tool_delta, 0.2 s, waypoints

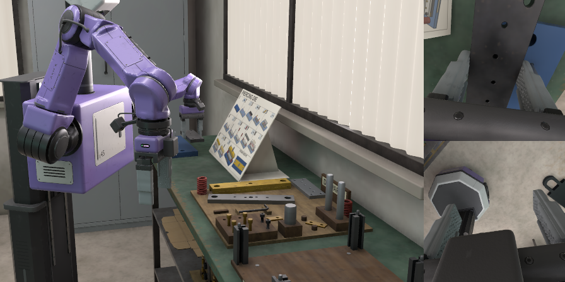R -118 381 1076, 0 100 0, -27 0 -96, 94. L -85 542 2222, 0 100 -1, -96 0 -29, 58. Base. Camera 1404, 0 25 97, 100 0 0

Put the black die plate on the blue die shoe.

R500502501500500500500 L493500497501499499490 B500500500
